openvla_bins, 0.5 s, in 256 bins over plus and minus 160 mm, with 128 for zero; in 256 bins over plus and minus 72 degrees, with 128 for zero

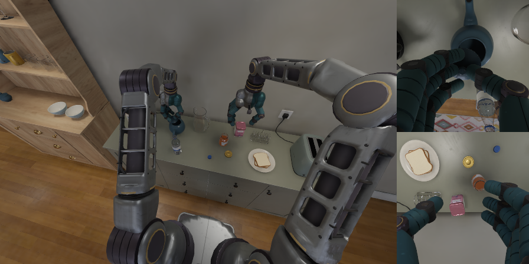R 276 -75 952, 0 62 79, -97 -18 15, 84, tips 0 -57 231, 37 55 234, 0 55 234, -37 55 234. L -203 -128 1199, -8 60 80, 97 23 -7, 15, tips 0 22 231, 37 -9 233, 0 -21 235, -37 -9 233. Camera 1928, 0 -62 -79

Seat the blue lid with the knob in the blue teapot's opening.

128 128 128 128 128 128 106 128 128 128 128 128 128 128 128 128 128 128 128 143 134 148 128 128 128 1 128 128 128 128 128 128 128 128 128 128 128 128
